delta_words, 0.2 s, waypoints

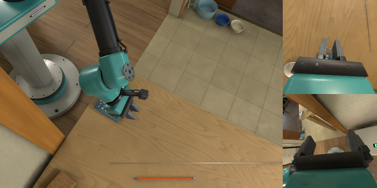R -516 624 208, 82 56 -13, -40 41 -82, 94. L 33 718 255, 57 79 -22, -37 0 -93, 19. Camera 767, 8 91 41, 100 -9 0

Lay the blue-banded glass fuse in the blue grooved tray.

R right 0 L left 30 down 8 near 2 cw 7 tipleft 1 close 4
